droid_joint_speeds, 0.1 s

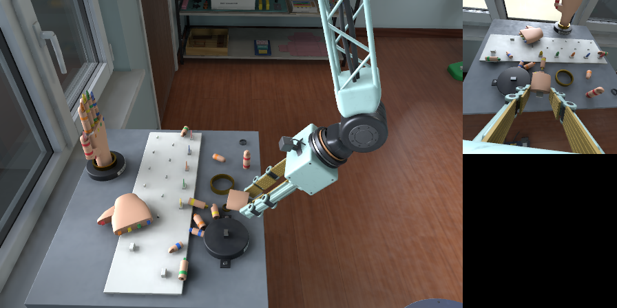R joints 19 67 133 -6 -57 -5, 697 -197 844, 59 -11 -80, -16 -99 1, 54. Torso joints 329. Base. Camera 741 404 1544, 1 -74 -67, -100 -2 1

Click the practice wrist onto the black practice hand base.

[-0.12, -0.41, -0.28, 0.01, 1.32, 0.01, 0.75, 0.000, 0.000, 0.000, 0.00]
